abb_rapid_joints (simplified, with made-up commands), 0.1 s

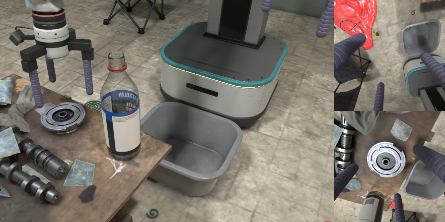R joints 105 -8 -2 39 24 -71 54, 823 -143 470, 8 1 -100, -48 -88 -5, 116. L joints 147 9 -1 80 15 -78 20, 672 318 700, 0 0 -100, 0 -100 0, 116. Torso joints 327. Camera 1233 349 890, -69 -36 -63, -48 88 3
T_ROB_R: MoveAbsJ [105.0,-8.4,-1.6,39.4,23.9,-70.8,54.0], v10, fine, tool0;
T_ROB_R: g_MoveTo 116.0;
T_ROB_L: MoveAbsJ [146.7,9.0,-0.6,80.0,14.5,-78.4,19.8], v10, fine, tool0;
T_ROB_L: g_MoveTo 116.0;
Set_torso [327.5];

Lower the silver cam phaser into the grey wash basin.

T_ROB_R: MoveAbsJ [103.1,-8.6,-1.9,36.6,24.0,-70.7,55.8], v150, fine, tool0;
T_ROB_L: MoveAbsJ [146.5,9.1,-0.7,79.2,14.6,-79.1,19.8], v50, fine, tool0;
